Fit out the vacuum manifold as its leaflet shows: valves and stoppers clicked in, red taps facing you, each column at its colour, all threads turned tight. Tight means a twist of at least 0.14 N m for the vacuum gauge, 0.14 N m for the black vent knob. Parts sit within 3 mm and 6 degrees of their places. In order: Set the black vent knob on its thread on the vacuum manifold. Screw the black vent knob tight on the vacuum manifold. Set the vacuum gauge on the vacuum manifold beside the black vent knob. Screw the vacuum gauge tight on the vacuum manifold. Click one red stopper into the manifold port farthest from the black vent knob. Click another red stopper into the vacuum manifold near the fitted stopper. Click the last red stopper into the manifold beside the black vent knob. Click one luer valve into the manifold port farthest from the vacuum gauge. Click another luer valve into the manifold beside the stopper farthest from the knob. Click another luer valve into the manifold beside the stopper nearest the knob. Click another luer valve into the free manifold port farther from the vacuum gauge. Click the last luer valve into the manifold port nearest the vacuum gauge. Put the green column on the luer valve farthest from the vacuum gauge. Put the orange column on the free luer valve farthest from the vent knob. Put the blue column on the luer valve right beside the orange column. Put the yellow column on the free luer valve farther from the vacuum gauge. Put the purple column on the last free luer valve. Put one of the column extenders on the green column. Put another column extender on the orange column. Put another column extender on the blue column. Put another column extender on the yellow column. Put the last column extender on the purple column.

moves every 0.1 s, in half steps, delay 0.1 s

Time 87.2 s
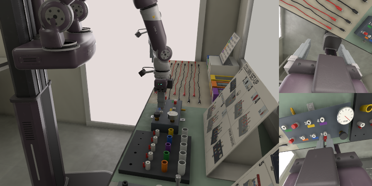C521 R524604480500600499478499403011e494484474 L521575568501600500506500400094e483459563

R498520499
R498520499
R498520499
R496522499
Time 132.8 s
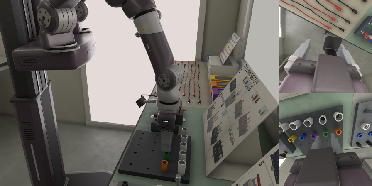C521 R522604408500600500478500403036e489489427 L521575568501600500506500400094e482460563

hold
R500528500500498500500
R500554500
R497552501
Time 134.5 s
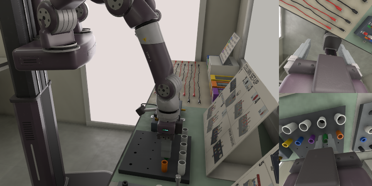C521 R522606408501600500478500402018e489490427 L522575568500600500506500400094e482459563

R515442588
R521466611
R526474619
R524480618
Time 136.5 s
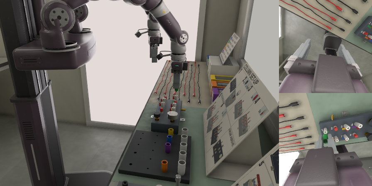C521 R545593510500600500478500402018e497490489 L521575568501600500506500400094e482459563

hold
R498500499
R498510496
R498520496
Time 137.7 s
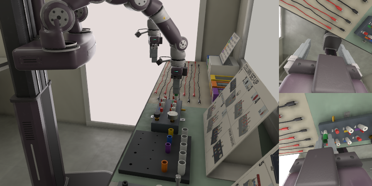C521 R544599510500600500478500402018e498495490 L521575568501600500506500400094e482459563

hold
hold
hold
hold
hold
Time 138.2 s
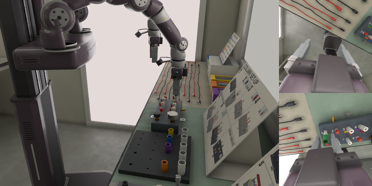C521 R545600510500600500478500402036e498495490 L521575568501600500506500400094e482459563

hold
hold
R498498496
hold
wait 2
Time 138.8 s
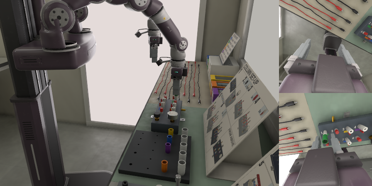C521 R544600509500600500478500402036e498495490 L521575568501600500506500400094e482459563

R498462499
R498432492
R488442453
R477474409
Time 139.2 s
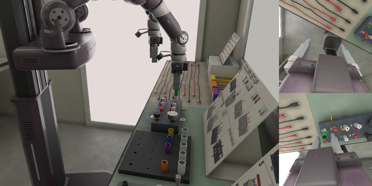C521 R544591508501600500478500402036e497490489 L521575568500600500506500400094e482459563

R474492386
R474498381
R473502383
R471504382
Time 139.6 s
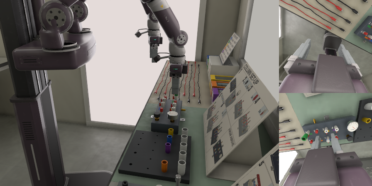C521 R539590482500600501478501402036e495480474 L521575568500600500506500400094e482460563

R471506382
R471508382
R471508382
R471510382e488506429 Le504502501
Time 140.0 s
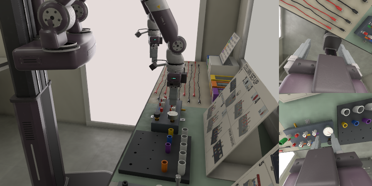C521 R533592458500600501478501402036e494478459 L521575568501600500506500400094e482459563

R471512382
R473512383
R472512384
R473514383
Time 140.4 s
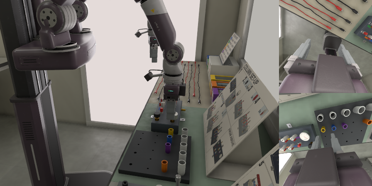C521 R528594437500600501478501402036e492479448 L521575568501600500506500400094e483459563

R475516384
R472520384
R472524384
R473526390
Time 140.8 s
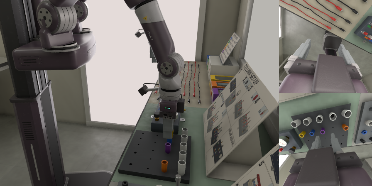C521 R523599410500600501478501402036e488485429 L521575568501600500506500400094e483459563

R478526408
R483522433
R490514464
R496504488
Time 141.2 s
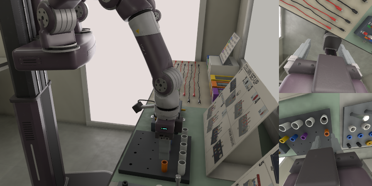C521 R519604396500600501478501402036e486491420 L521575568501600500506500400094e483459563

R498498499497500501500
hold
hold
hold
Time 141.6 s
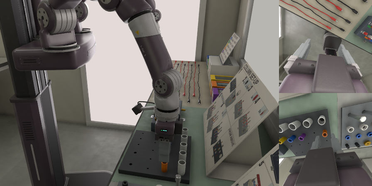C521 R519604395500600500478500402036e486491420 L521575568501600500506500400094e483459563

hold
R498498503
hold
R498498503
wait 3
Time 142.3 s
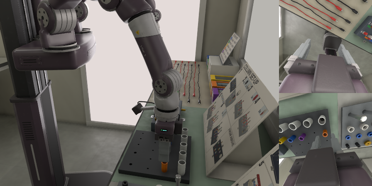C521 R519604396500600500478500402036e486491420 L521575568501600500506500400094e483459563

R498526503
R498552503
R498552503
R499534502
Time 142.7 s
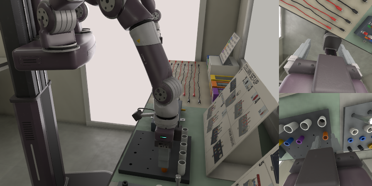C521 R519612396499600501478500402036e487498419 L521575568501600500506500400094e483459563

R499514502
hold
hold
R497498501498500499479
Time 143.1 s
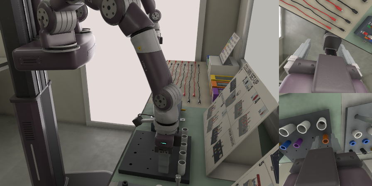C521 R519614396500600500478500402036e488500419 L521575568501600500506500400094e483459563

hold
hold
R498498503
hold
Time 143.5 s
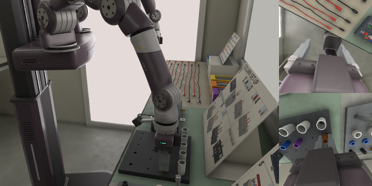C521 R519614396500600500478500402018e488500419 L521575568501600500506500400094e483459563

hold
hold
R499472502
R500448507
R503438538
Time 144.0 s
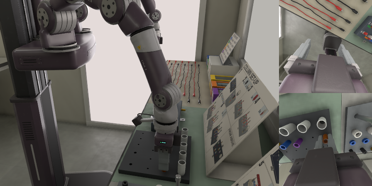C521 R520611396500600499478499402018e487495420 L522575568500600500506500400094e483459563

R504446575
R509456598
R509466605
R509472608
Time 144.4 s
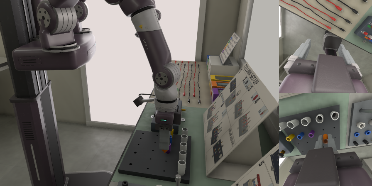C521 R521601412500600499478499402018e489484432 L521575568500600500506500400094e483459563

R509476608503500499500
R508480607
R508482607
R509484608
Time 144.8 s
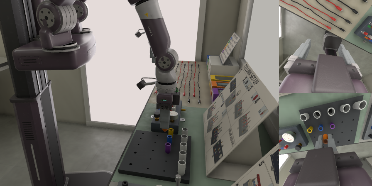C521 R523596434500600499478499402018e490478446 L521575568500600500506500400094e483459563

R510484610
R510486610
R510488610
R508490609
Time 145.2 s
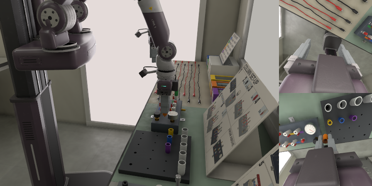C521 R525594456500600499478499402018e491476460 L521575568501600500506500400094e483459563

R508492609
R510492610
R509494612
R510496610503500499500
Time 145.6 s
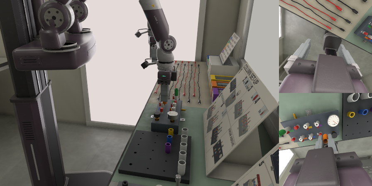C521 R527592479500600498478499402018e491476474 L521575568501600500506500400094e483459563

R508498607
R507500589
R505502568503500499500
R503500538
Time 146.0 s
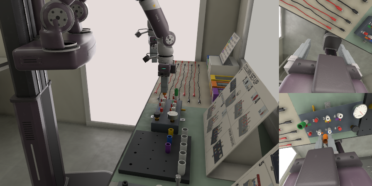C521 R529592497500600499478499402018e490479483 L521575568501600500506500400094e483459563

hold
hold
hold
hold
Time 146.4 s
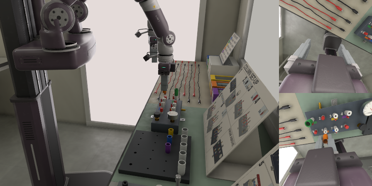C521 R529592502500600500478500402018e490480486 L521575568501600500506500400094e483459563

hold
R499500497
hold
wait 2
R498510499
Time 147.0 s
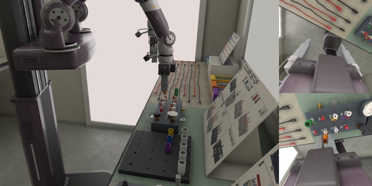C521 R530592501500600500478500402018e491480486 L521575568501600500506500400094e483459563

R496524499
R496526499
R498520499
R498516499
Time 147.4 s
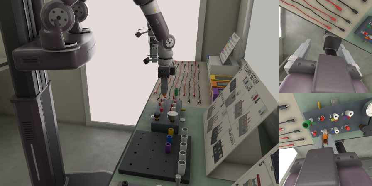C521 R529597502500600500478500402018e492484486 L521575568501600500506500400094e483459563

R498516499
hold
hold
hold
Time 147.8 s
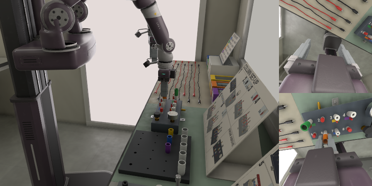C521 R529599502500600500478500402018e492485487 L521575568501600500506500400094e483459563

R497500498500500500518
hold
hold
hold
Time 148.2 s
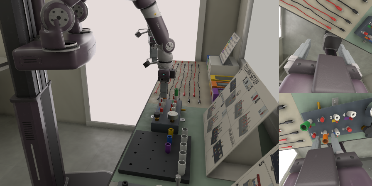C521 R529600501500600500478500402036e492486487 L521575568501600500506500400094e483459563

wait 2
R500462500
R500434493
R498442457
R494474416
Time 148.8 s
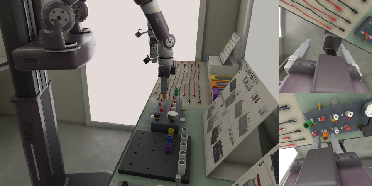C521 R530593501501600500478500402036e491480486 L522575568500600500506500400094e483459563

R494496395
R496504391
R496508391
R495510393
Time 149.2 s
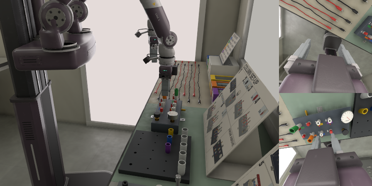C521 R529591479500600501478501402036e491476470 L521575568501600500506500400094e483459563

R494514395
R494518395
R495522393e500524435 Le503502502
R495524393
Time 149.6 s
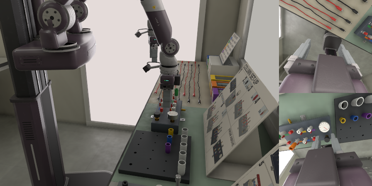C521 R528594460500600501478501402036e492477460 L521575568501600500506500400094e483459563

R496528396
R495532400
R496532420
R496528442
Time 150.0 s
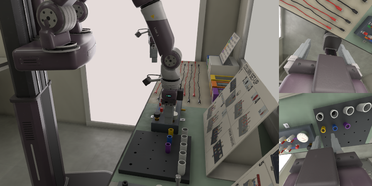C521 R528600439500600501478501402036e493483446 L521575568501600500506500400094e483459563

R497516469
hold
R498500499
hold
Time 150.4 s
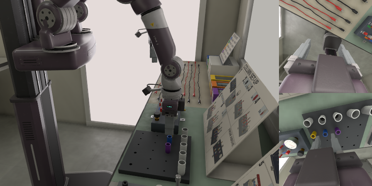C521 R527604431500600501478501402036e493487441 L521575568501600500506500400094e483459563

R499504502
R499526502
R499552502
R498552499
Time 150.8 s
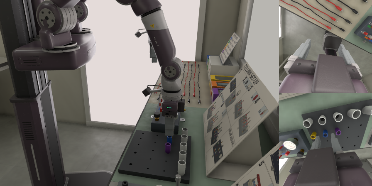C521 R527608431500600500478500402036e495492441 L521575568501600500506500400094e483459563

R498534499498500499500
R497514501
hold
hold
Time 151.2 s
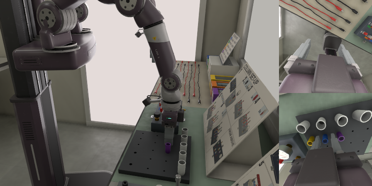C521 R527615431500600500478500402036e496496441 L522575568501600500506500400094e483459563

R500496500500500500479
hold
hold
hold
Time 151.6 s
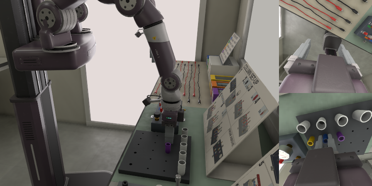C521 R528614431500600500478500402018e496496441 L521575568501600500506500400094e483459563

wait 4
R498498503
hold
hold
hold
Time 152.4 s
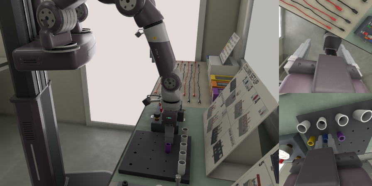C521 R527614431500600500478500402018e496496441 L521575568501600500506500400094e483459563

R497472501
R498446506
R498430532
R498426564
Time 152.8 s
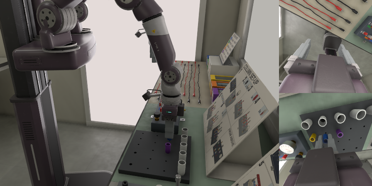C521 R527605434500600500478500402018e494488443 L521575568500600500506500400094e483459563

R498436585
R499448598
R498460607
R496468609
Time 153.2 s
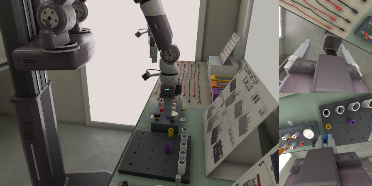C521 R527595450500600499478499402018e492479453 L521575568500600500506500400094e483459563

R495478610
R497484611
R496492613
R497498611
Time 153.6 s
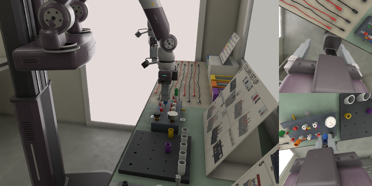C521 R527591473500600499478499402018e490475467 L521575568501600500506500400094e483459563

R496506592
R498510567
R499508538
hold
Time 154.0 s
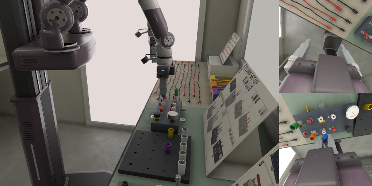C521 R527592491500600499478499402018e490478480 L521575568501600500506500400094e483459563

hold
R497500498503500499500
hold
hold
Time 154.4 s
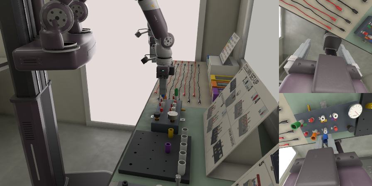C521 R527592491500600500478500402018e490478480 L521575568501600500506500400094e483459563

R498510499
R498524499
R497526501
R497520501
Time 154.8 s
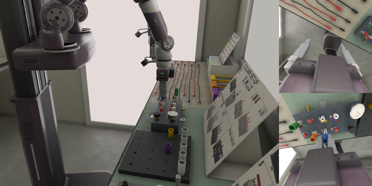C521 R527596491500600500478500402018e491481480 L521575568501600500506500400094e483459563

R498516499
R498514499
R498510499
hold
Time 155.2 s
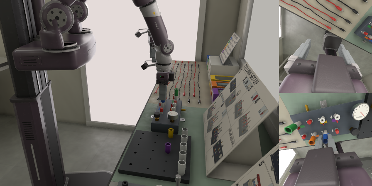C521 R527599491500600500478500402018e492483480 L521575568501600500506500400094e483459563

hold
R498500499500500500518
hold
hold
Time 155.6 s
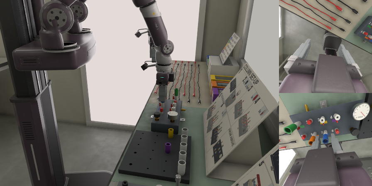C521 R527600491500600500478500402036e492483480 L521575568501600500506500400094e483459563

hold
hold
hold
R498464499
R498434492
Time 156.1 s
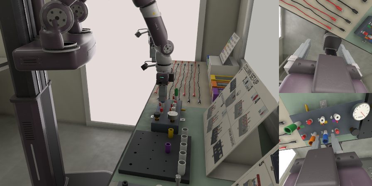C521 R527597491500600500478500402036e491481480 L521575568500600500506500400094e483459563

R500444457
R503476417
R506502395
R507514389
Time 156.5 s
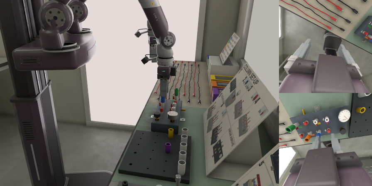C521 R528591477500600501478501402036e490475471 L521575568501600500506500400094e483459563

R506522391
R505526392
R505532397
R505538404
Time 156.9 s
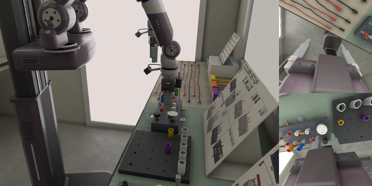C521 R529596455500600501478501402036e493480457 L521575568501600500506500400094e483459563

R502542422
R501538445
R500522471
R500506490
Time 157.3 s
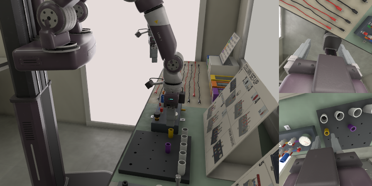C521 R530604443500600501478501402036e496487449 L522575568501600500506500400094e483459563

hold
hold
R498526499498500499500
R498554499
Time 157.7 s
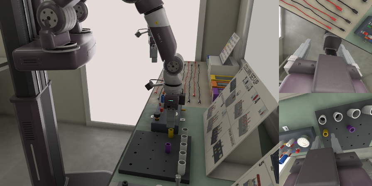C521 R530604443500600500478500402036e495487449 L521575568501600500506500400094e483459563

R497554501
R497534501
R497514501
hold
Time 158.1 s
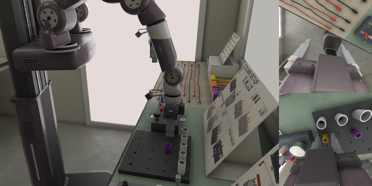C521 R530614443500600500478500402036e498496449 L522575568501600500506500400094e483459563

hold
R500498500500500500479
R500498500
hold
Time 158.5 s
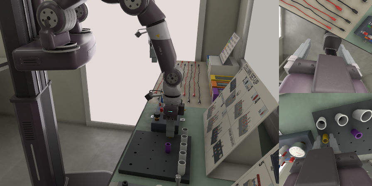C521 R530614443500600500478500402018e498496449 L521575568501600500506500400094e483459563

hold
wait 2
R498464499
R499428504
R504408522
